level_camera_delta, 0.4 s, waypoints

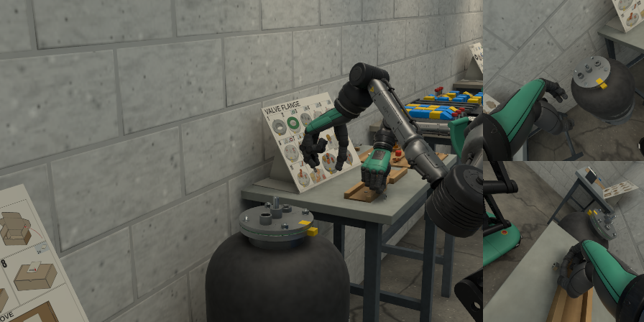R 411 562 1670, 0 100 0, -54 0 -84, 0, tips 18 40 106, 20 52 107, 7 44 72, -10 40 64, -21 39 58. L 180 336 1228, 1 100 0, 81 -1 -59, 44, tips 15 -17 125, 24 -76 125, 6 -77 125, -10 -40 66, -22 -39 60. Base. Camera 567, -1 26 97, 100 3 0

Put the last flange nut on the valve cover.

R504509498500500500500t500502499i500498499m500500496r500501497l500501497 L500500500500500500499t500500500r500500500l500500499 B500500500
